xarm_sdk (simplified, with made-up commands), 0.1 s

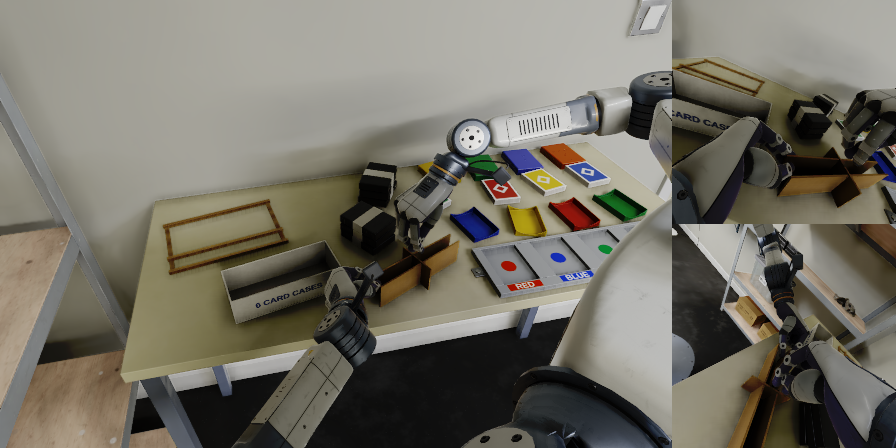R 471 -149 85, -3 10 -99, 13 99 10, 0, tips 17 62 117, 25 46 121, 5 44 119, -10 42 59, -22 40 54. L 492 -47 42, 5 -84 -53, -100 -5 -2, 1, tips 15 -38 124, 24 -53 126, 6 -54 126, -10 -43 56, -22 -42 51. Base. Camera 69 378 671, 60 -49 -63, -65 -76 -3
right.set_servo_cartesian([470.7, -149.0, 84.5, 174.4, -2.5, 173.0])
right.set_gripper_position(0)
right.move_thumb(16.6, 62.1, 116.7)
right.move_index(24.6, 46.5, 120.8)
right.move_middle(5.0, 43.8, 118.8)
right.move_ring(-10.0, 41.8, 58.8)
right.move_little(-21.5, 40.0, 53.7)
left.set_servo_cartesian([491.9, -47.4, 41.6, -177.4, -57.7, -89.5])
left.set_gripper_position(5)
left.move_thumb(14.6, -37.8, 124.1)
left.move_index(24.0, -52.6, 126.2)
left.move_middle(5.8, -54.2, 125.5)
left.move_ring(-10.1, -43.3, 55.7)
left.move_little(-22.1, -41.6, 50.6)
base.move(0.0, 0.0, 0.0)

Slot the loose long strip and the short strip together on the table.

right.set_servo_cartesian([471.2, -146.8, 83.5, 174.6, -2.0, 162.5])
right.set_gripper_position(78)
right.move_thumb(12.6, 36.2, 126.7)
right.move_index(27.6, 61.5, 122.8)
right.move_middle(4.1, 61.8, 123.8)
right.move_ring(-10.0, 41.8, 62.8)
right.move_little(-21.5, 39.0, 56.7)
left.set_servo_cartesian([491.5, -46.0, 41.6, -177.4, -57.7, -89.5])
left.set_gripper_position(71)
left.move_thumb(14.6, -34.7, 123.8)
left.move_index(23.9, -58.1, 127.0)
left.move_middle(5.8, -57.6, 125.3)
left.move_ring(-10.4, -42.6, 55.9)
left.move_little(-21.6, -41.6, 50.9)
